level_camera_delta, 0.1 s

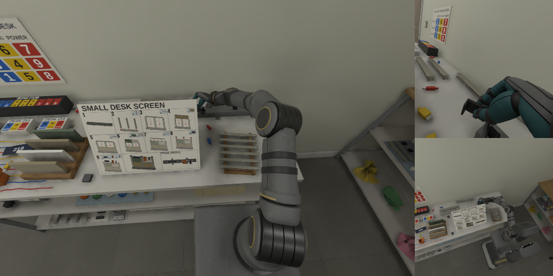R -65 598 627, -56 82 -6, -47 -27 84, 1, tips 13 32 105, 18 45 106, 3 45 106. Base. Camera 694, 0 81 59, 100 0 0

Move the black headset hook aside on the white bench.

R500500499500500500499t501510497i499495498m500496498 B472455500
